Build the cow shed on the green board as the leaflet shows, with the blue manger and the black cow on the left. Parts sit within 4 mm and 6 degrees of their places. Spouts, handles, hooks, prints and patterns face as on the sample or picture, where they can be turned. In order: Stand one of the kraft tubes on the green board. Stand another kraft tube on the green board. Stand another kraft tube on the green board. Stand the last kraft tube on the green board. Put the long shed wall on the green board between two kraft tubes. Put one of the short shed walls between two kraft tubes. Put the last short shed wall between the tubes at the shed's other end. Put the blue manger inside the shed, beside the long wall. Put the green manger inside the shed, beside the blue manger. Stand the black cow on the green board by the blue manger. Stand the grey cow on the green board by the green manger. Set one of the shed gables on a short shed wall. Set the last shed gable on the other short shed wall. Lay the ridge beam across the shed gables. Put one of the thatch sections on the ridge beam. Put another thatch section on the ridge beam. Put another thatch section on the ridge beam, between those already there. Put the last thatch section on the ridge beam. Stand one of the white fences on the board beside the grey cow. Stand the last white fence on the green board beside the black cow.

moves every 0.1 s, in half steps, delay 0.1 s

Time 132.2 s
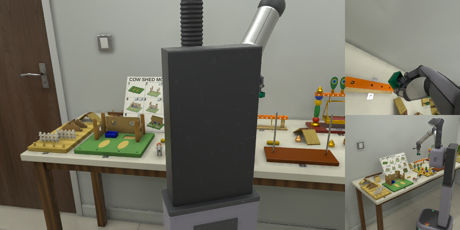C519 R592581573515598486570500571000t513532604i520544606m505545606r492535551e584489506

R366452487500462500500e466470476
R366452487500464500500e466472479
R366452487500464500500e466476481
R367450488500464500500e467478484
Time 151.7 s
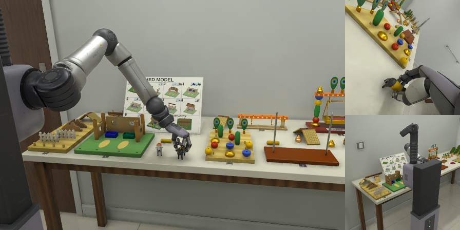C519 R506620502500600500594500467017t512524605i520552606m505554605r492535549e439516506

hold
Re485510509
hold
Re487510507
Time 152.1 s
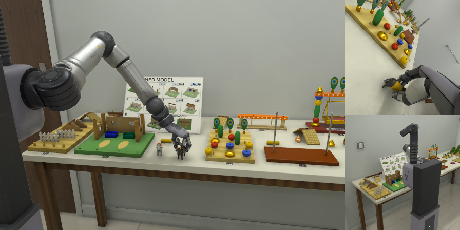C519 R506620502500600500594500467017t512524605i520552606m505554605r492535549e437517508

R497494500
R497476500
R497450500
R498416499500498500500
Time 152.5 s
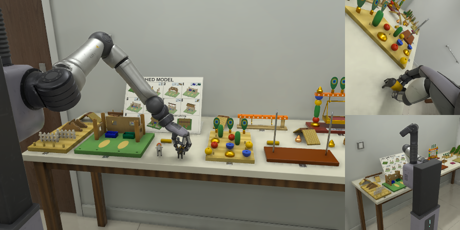C519 R506617502500600500594500467017t512524605i520552606m505554605r492535549e435516508

R496392499500496500500e476414459
R483390502500484500500e467410451
R470402509499470502500
R460428512500458500500
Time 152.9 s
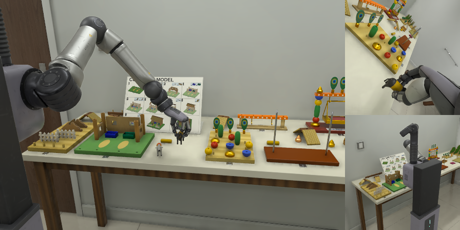C519 R504600503500600500597500474017t512524605i520552606m505554605r492535549e430501500

R458452515500454500500
R455470516500452500500
R455480516500452500500
R454486517500450500500
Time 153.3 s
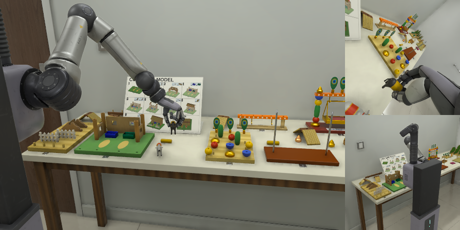C519 R497593505500600500600500501017t512524605i520552606m505554605r492535549e425494494

R455492516500450500500t502508498r500501499
R455494516500452500500
R455496516500452500500
R455498516500452500500
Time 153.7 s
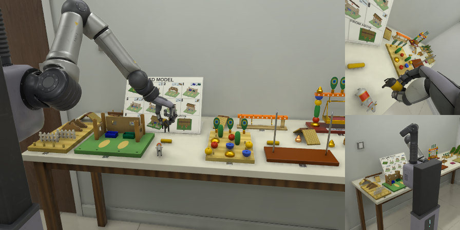C519 R490592508500600500596500529017t513524605i521552606m505554605r492536549e422491491

R455498516500450500500
R455498516500452500500
R455498516500452500500e496490489
R455498516500452500500e497490490
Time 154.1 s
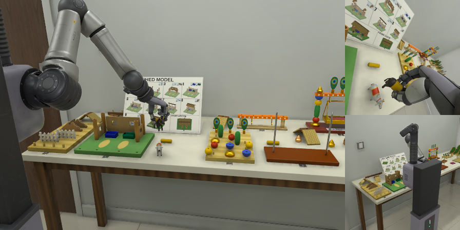C519 R483592511501600500584500555017t513524605i521552606m505554605r492536549e421489489

R455500516499450502500e500492490
R455500516499450502500e504490488
R455500516500452500500e507490488
R455498516500452500500e508490486
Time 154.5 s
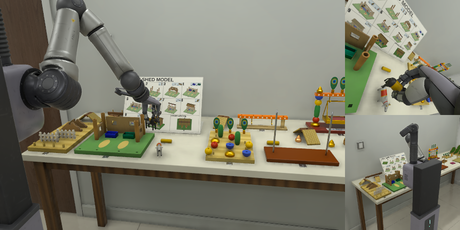C519 R475592513500600499565500576017t513524605i521552606m505554605r492536549e421487487

R455498516502452501500e510492487
R455498516502452501500
R455498516500452500500e501498496
R455498516500452500500e498500499
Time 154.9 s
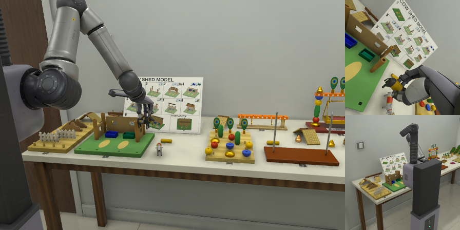C519 R468592516500600500541500591017t513524605i521552606m505554605r492536549e422486486

R455498516500450500500
R455500516500450500500
R455500516500452500500
R455500516500452500500
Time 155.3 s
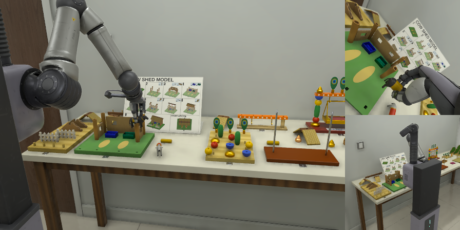C519 R461592519501600500514500599017t513524605i521552606m505554605r492536549e422486486

R455498516499452502500
R455498516499452502500
R455498516500452500500
R455498516500450500500
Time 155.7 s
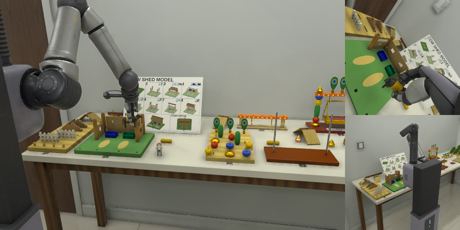C519 R454592521500600499486501599017t513524605i521552606m505554605r492536549e423486485

R455498516502450501500
R455498516500452500500
R456500517500452500500
R455500516500452500500
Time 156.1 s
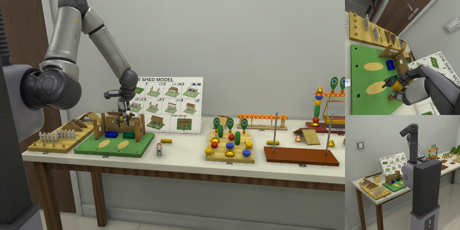C519 R446592524500600500459500591017t513524605i521552606m505554605r492536549e423486486

R455500516500452500500
R455498516500452500500e502506507
R455498516500452500500
R456498517500452503500
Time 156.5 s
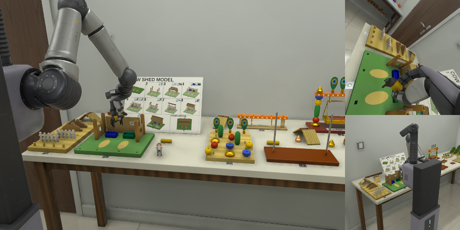C519 R439592527501600500435501576017t513524605i521552606m505554605r492536549e422487488

R455502516500450503500
R455504516500450500500
R455506516500452500500
R455508516500452500500
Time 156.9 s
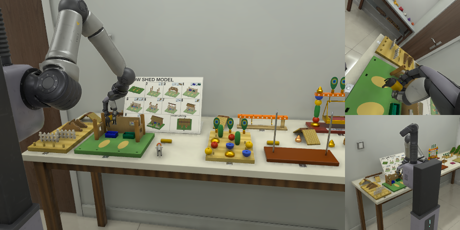C519 R432593530500600500416500554017t513524605i521552606m505554605r492536549e421490491

R455514516500452500500
R455524516500452500500
R459540514500454500500
R469568511500464500500
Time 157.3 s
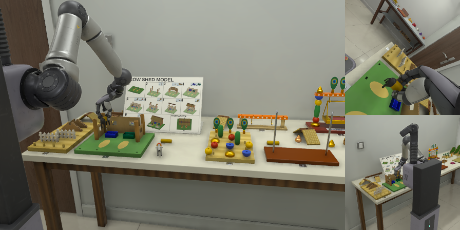C519 R425597532500600499404500529017t513524605i521552606m505554605r492536549e419494496

R479590507502478501500
R490590503
R496572499
R498544499
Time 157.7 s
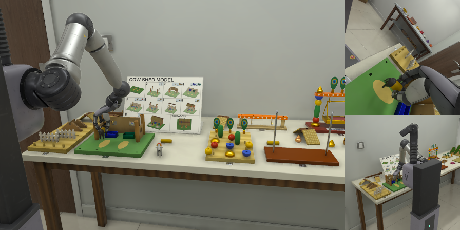C519 R422611533499600500402499520017t513524605i521552606m505554605r492536549e422504503

hold
hold
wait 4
R498502499497502500500
R497506500496506502500
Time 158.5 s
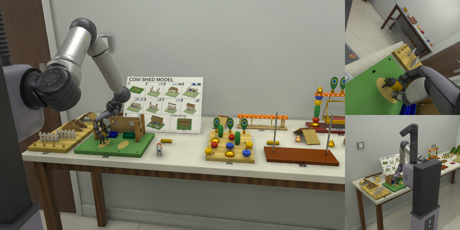C519 R422614533500600500402500520017t513524605i521552606m505554605r492536549e423506505

R497508500
R499506502497506500500
R500504500
R498504499
